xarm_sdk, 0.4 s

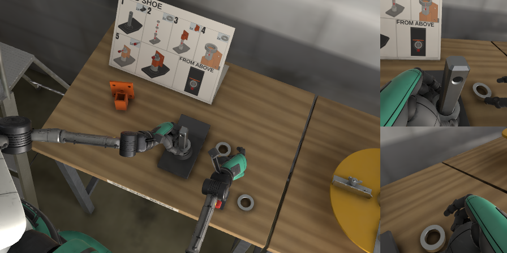R 645 -263 45, 45 56 -69, 78 -62 0, 51, tips 15 2 125, 15 91 126, 6 44 74, -10 40 66, -21 39 60. L 575 -129 65, 25 -64 -73, -93 -36 0, 30, tips 15 -15 124, 14 -76 125, 6 -45 63, -10 -43 56, -22 -42 51. Base. Camera 48 -449 1344, 41 23 -88, 57 -82 5
right.set_servo_cartesian([644.8, -263.1, 44.9, 179.9, -46.1, 51.7])
right.set_gripper_position(451)
right.move_thumb(14.9, 1.6, 124.5)
right.move_index(14.7, 91.4, 125.5)
right.move_middle(6.1, 43.8, 74.2)
right.move_ring(-9.8, 40.2, 66.1)
right.move_little(-21.2, 38.7, 59.6)
left.set_servo_cartesian([575.0, -129.4, 64.9, -179.7, -43.2, -69.0])
left.set_gripper_position(269)
left.move_thumb(15.4, -14.9, 124.3)
left.move_index(14.1, -75.8, 125.4)
left.move_middle(6.2, -44.8, 62.6)
left.move_ring(-10.3, -43.3, 55.9)
left.move_little(-22.1, -41.8, 50.8)
base.move(0.0, 0.0, 0.0)

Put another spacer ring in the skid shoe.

right.set_servo_cartesian([644.6, -263.0, 45.2, 179.9, -46.1, 51.7])
right.set_gripper_position(456)
right.move_thumb(15.3, 1.2, 124.5)
right.move_index(14.8, 91.6, 125.5)
right.move_middle(6.2, 43.8, 74.3)
right.move_ring(-9.8, 40.2, 66.0)
right.move_little(-20.9, 38.8, 59.2)
left.set_servo_cartesian([575.3, -129.3, 55.1, -179.6, -43.2, -69.1])
left.set_gripper_position(304)
left.move_thumb(15.4, -12.0, 124.3)
left.move_index(13.6, -79.0, 125.5)
left.move_middle(6.2, -44.8, 62.9)
left.move_ring(-10.7, -43.0, 55.6)
left.move_little(-21.3, -41.0, 51.3)
